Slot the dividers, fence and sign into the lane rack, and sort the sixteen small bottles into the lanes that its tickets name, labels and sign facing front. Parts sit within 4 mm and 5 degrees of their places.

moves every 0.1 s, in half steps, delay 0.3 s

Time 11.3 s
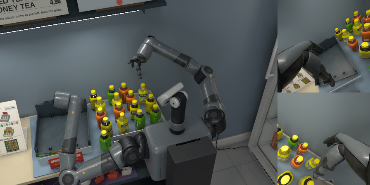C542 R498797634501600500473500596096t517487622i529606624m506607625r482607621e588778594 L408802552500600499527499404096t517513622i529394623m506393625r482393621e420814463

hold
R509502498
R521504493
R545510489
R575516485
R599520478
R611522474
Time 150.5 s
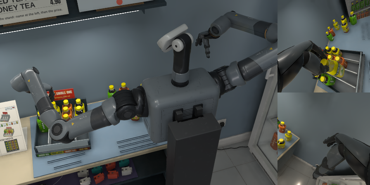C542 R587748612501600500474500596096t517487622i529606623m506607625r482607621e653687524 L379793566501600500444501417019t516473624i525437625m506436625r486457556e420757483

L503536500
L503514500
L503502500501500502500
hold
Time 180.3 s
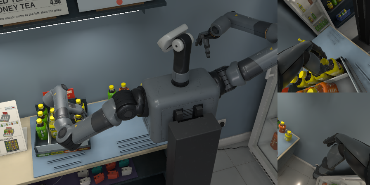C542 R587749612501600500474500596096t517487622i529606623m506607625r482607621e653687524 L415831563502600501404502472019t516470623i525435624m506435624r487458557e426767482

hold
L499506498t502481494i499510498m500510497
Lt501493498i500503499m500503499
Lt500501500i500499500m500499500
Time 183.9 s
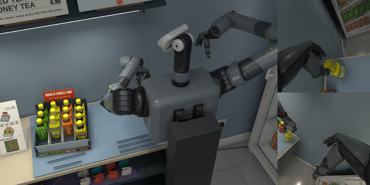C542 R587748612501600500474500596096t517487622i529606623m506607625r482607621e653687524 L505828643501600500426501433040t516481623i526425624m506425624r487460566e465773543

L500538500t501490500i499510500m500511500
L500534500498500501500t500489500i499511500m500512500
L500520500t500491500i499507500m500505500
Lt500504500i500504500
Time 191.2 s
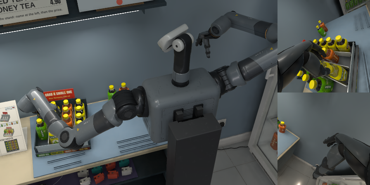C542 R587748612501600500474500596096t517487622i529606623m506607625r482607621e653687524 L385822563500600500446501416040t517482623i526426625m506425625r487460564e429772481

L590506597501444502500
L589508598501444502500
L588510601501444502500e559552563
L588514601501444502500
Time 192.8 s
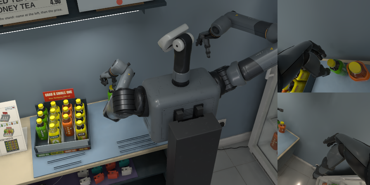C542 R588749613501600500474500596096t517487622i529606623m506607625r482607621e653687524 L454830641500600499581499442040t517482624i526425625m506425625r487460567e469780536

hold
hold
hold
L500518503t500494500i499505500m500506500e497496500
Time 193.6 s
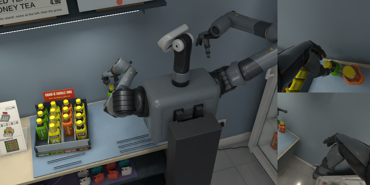C542 R587749612501600500474500596096t517487622i529606623m506607625r482607621e653687524 L456832642500600499584499445038t517481624i526426625m506426625r487460567e469778539

Lt502479493i500507497m500508495r500500497
Lt503475491i499511497m500512495r500500497
Lt502479493i499509497m500511496r500500497
L500498500t501484495i499507498m500509497r500500497
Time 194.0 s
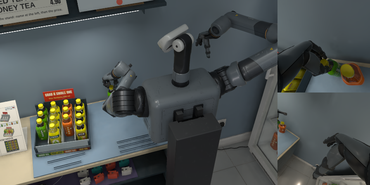C542 R587749612501600500474500596096t517487622i529606623m506607625r482607621e653687524 L456836642501600499584499445022t517473623i525435624m506434624r487460566e468777540

L499492498r500500497
L495482497r500500497
L490464490500502500500t502483495m500510497
L467436470500506500500t502480494i499509498m500512496r500499497
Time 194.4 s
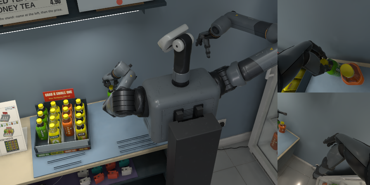C542 R587749612501600500474500596096t517487622i529606623m506607625r482607621e653687524 L456836642501600499584499445019t517471623i525436623m506434624r487460562e468778540

L445414446500512500500t502477492i499510497m500513495e449524444
L423396426500520500500i499511496m500514494e433522428
L412388415500528500500t503475491i499513496m500516494r500499499e421510420
L405388410500534500500
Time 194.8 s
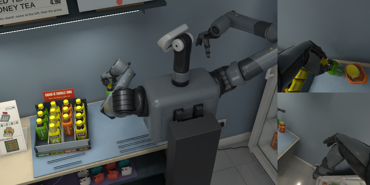C542 R587749613501600500474500596096t517487622i529606623m506607625r482607621e653687524 L453829640501600499583499444019t517471623i525436624m506434625r487459559e464779536

L405392410498538501500
L406402411498542501500
L407416413497542500500
L406444411499542498500t503476492i499510497m500514494r500499500
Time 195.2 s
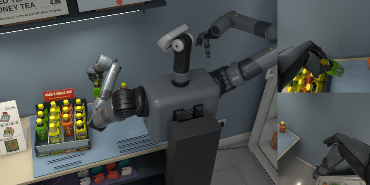C542 R587748612501600500473500596096t517487622i529606623m506607625r482607621e653687524 L435807623501600500570499429018t516471623i525437624m506435625r487458557e449782519

L405470410500542500500
L405488410500542500500t502477493m500513495
L405494410500542500500t502478493
L406496411500542500500t502479493i499510497
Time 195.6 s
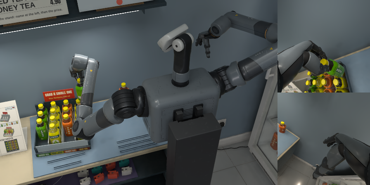C542 R587749613501600500473500596096t517487622i529606623m506607625r482607621e653687524 L415790604501600499545499411018t517471623i525437624m506435625r486458557e435778502

L407496413500542500500i499509497m500512495
L407496413500542500500t502480494
L410496413498542501500t502481494
L414496415498542501500i499508497
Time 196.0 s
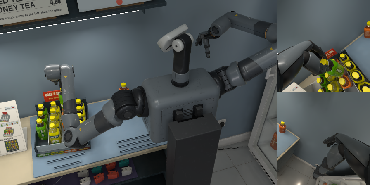C542 R587748612501600500473500596096t517487622i529606623m506607625r482607621e653687524 L394789585500600500515500401019t516471623i525437624m506435625r486457557e430773486

L421498423500540500500m500511495
L432510437500538500500
L446526451498534501500
L464552465498526501500t502479493i499509497m500512495
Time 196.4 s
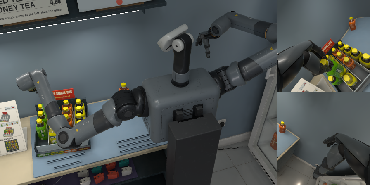C542 R587749612501600500474500596096t517487622i529606623m506607625r482607621e653687524 L372789564500600500480500402019t516471623i525437624m506435625r486457557e423763481

L479574478498518501500
L490584488498510501500t502478493i499510497m500513495
L496578495
L502558499
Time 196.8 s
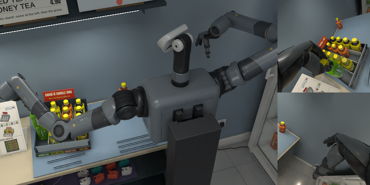C542 R587749612501600500474500596096t517487622i529606623m506607625r482607621e653687524 L362798554501600501459501409019t516471623i525437624m506435625r486457557e421759486

L502534499
L502514499
hold
Lt502479493i499509497
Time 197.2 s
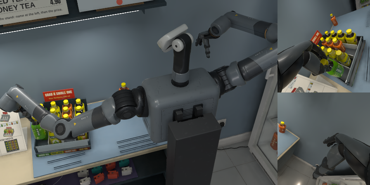C542 R587749612501600500474500596096t517487622i529606623m506607625r482607621e653687524 L361812553501600500456500410019t516471623i525437624m506435625r486457557e422762489

hold
hold
hold
hold
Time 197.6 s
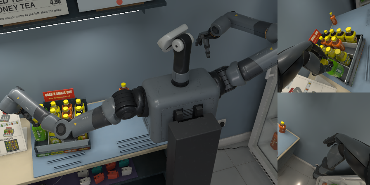C542 R587749612501600500474500596096t517487622i529606623m506607625r482607621e653687524 L361814553500600500456500410019t516471623i525437624m506435625r486457557e423762489

L502494499
hold
hold
hold
L503516497503498500500
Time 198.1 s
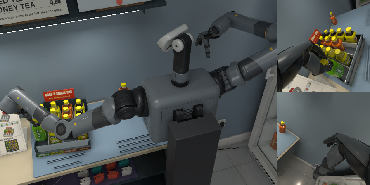C542 R587749612501600500474500596096t517487622i529606623m506607625r482607621e653687524 L361814553500600500456500410019t516471623i525437624m506435625r486457557e423762489

L503536497
L504550499503498500500
L503552503
L501550504
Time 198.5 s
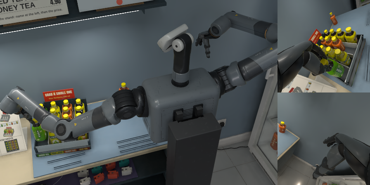C542 R587749612501600500474500596096t517487622i529606623m506607625r482607621e653687524 L361815553500600501457501410019t516471623i525437624m506435625r486457557e423763488

L499542506
L499532506
L501520504t503480494m500512495
L501508502
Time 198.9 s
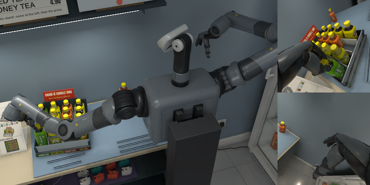C542 R587749612501600500474500596096t517487622i529606623m506607625r482607621e653687524 L361827553500600502458502409019t516471623i525437624m506435625r486457557e424766492

L502506499
hold
hold
L500508500t501484496i500507498m500509497
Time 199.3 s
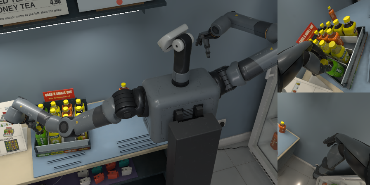C542 R587749612501600500474500596096t517487622i529606623m506607625r482607621e653687524 L361831554500600502458502409019t517471623i525437624m506435625r486457557e424765495

L500510500t500495499i500502499m500503499
Lt500501500i500499500m500499500
L499506498t500501500
L499494498t500501500i500498500m500498500
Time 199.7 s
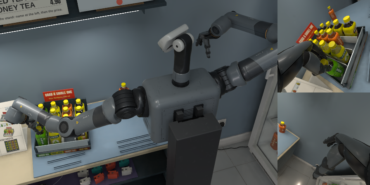C542 R587749612501600500474500596096t517487622i529606623m506607625r482607621e653687524 L361831554500600502458502409019t517471623i525437624m506435625r486457557e424765495

L500476500t500502500i500497500m500498500
L509456508t500505500i501494501m500494500r500501501
L524446517t500509500i501490501m500492500r500501505
L551458536500502500500i501493501r500503507
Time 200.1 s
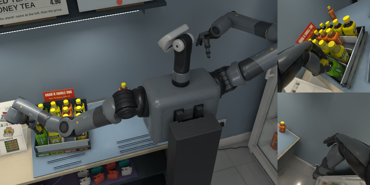C542 R587749612501600500474500596096t517487622i529606623m506607625r482607621e653687524 L361831554500600502458501409023t517474624i525435624m506433625r486457557e425766495

L574480558t500503500i500496500r500502507
L591496575499504498500r500501505
L599500582499506498500
L603500584500506500500
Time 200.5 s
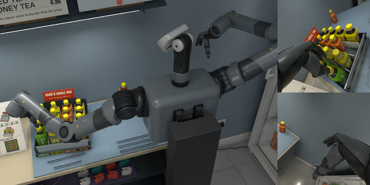C542 R587748612501600500474500596096t517487622i529606623m506607625r482607621e653687524 L369822560500600502457501410040t517482624i526426625m506425625r487460562e427770488

L604500582500508500500r500500501
L604500582502508499500
L604500582502510499500
L603502581500510500500
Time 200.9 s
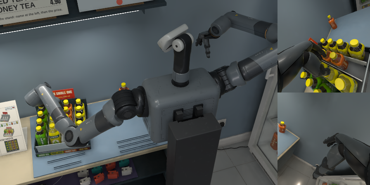C542 R587749612501600500474500596096t517487622i529606623m506607625r482607621e653687524 L387822575500600501454501411040t517482624i526425625m506425625r487460566e431775489

L601502582500510500500
L601504585500510500500
L603508584500512500500
L604510582500512500500
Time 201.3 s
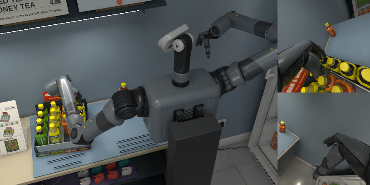C542 R587749612501600500474500596096t517487622i529606623m506607625r482607621e653687524 L410822593500600500448500415040t517482624i526425625m506425625r487460567e436779497

L604510582500510500500
L604512582500508500500
L603512581502508499500
L601512582502506499500
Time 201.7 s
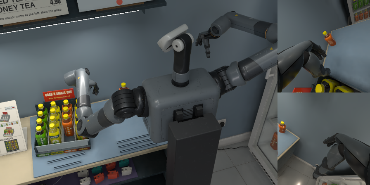C542 R587749612501600500474500596096t517487622i529606623m506607625r482607621e653687524 L432824611500600500441500419040t517482624i526425625m506425625r487460567e441781510

L601510582500506500500
L598508578
L587506571501502502500
L563504552503502500500
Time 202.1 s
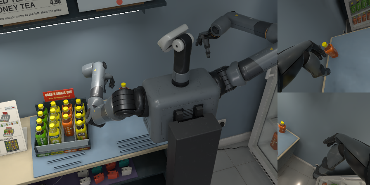C542 R587749612501600500474500596096t517487622i529606623m506607625r482607621e653687524 L454827629501600499436500423040t517482624i526425625m506425625r487460567e450779526

L538502531
L515502511
hold
hold
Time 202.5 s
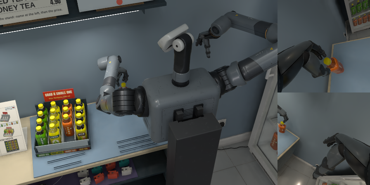C542 R588749613501600500474500596096t517487622i529606623m506607625r482607621e653687524 L474828645501600499434500425040t517482624i526425625m506425625r487460567e462772542

L499500498
L500504500t500497500i500503500m500503500
L500520500t500491500i499509500m500509500
L499534498t500488500i499512500m500512500
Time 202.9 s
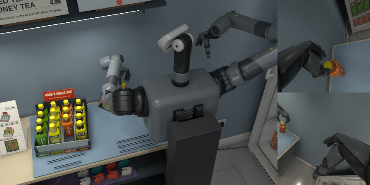C542 R587749612501600500474500596096t517487622i529606623m506607625r482607621e653687524 L475828646501600500434500425040t517482624i526425625m506425625r487460567e463772543

L499532498t500498499i500502499m500502499
L500520500t501489497i500505498m500505498r500500498
L500510500t502479493i499509497m500509496r500500497
Lt503473490i499513496m500513495r500500497
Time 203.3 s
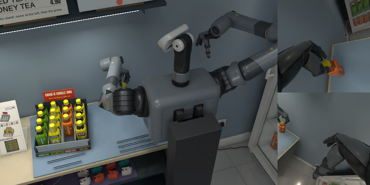C542 R587749612501600500474500596096t517487622i529606623m506607625r482607621e653687524 L475832646501600500434500425025t517474624i525433625m506433625r487460567e463772543

Lt503475491i499513496r500500497
L500500500i499513496r500500497
L500498500r500500497
L499494498r500500497
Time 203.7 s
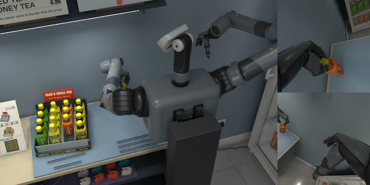C542 R587748612501600500474500596096t517487622i529606623m506607625r482607621e653687524 L475835646501600500434500425019t517470622i525435624m506435624r487460564e464772543

L493484495r500500497
L487472487500494500500
L470448467500480500500
L449426441500462500500r500499499
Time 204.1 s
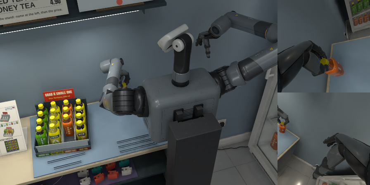C542 R587749613501600500474500596096t517487622i529606623m506607625r482607621e653687524 L475835645501600499434500425019t517470622i525435624m506435624r487460560e463773542

L431408419500444500500
L420402406500432500500e473550401
L414402402500426500500r500499499
L414402402498424501500
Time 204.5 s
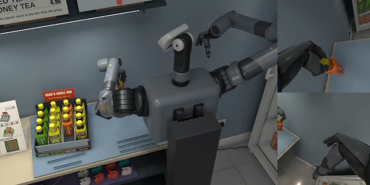C542 R587749613501600500474500596096t517487622i529606623m506607625r482607621e653687524 L468825639501600499446500416019t517470623i525435624m506435624r487460558e457779532

L414404405497424500500
L415412407497424500500
L414430405498424501500
L413448404498424501500
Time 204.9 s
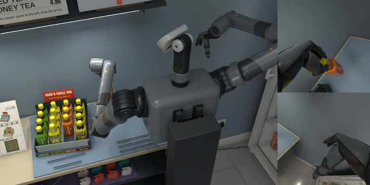C542 R587748612501600500473500596096t517487622i529606623m506607625r482607621e653687524 L448801616500600500503500400018t517470623i525435624m506435624r487458557e452789510

L413472401497424500500
L414488402497424500500
L414496405498424501500
L415498407498424501500
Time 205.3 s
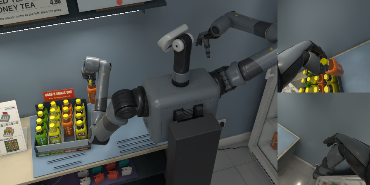C542 R587749612501600500474500596096t517487622i529606623m506607625r482607621e653687524 L432789598500600500550500414018t517470623i525435624m506435624r487458557e452790504

L421500410497424500500
L427502418497424500500
L438512432497424500500
L451526447498426501500
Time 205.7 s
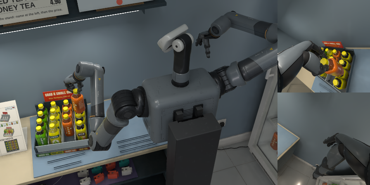C542 R587749612501600500474500596096t517487622i529606623m506607625r482607621e653687524 L413787577501600500589500454018t517470623i525435624m506435624r487458557e454792497

L468552464498434501500
L481574480497446500500
L492586491497468500500e524510491
L499584498498486501500e522510479
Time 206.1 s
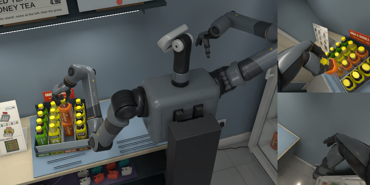C542 R587748612501600500474500596096t517487622i529606623m506607625r482607621e653687524 L400790562501600500600499508019t517470623i525435624m506435624r487458557e455793498

L502562499
L500536497
L502514499
hold
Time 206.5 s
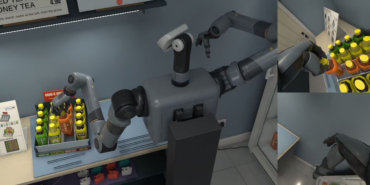C542 R587749613501600500474500596096t517487622i529606623m506607625r482607621e653687524 L397808559501600499594500534018t517470623i525435624m506435624r487458557e461795497

L503498500
hold
hold
hold
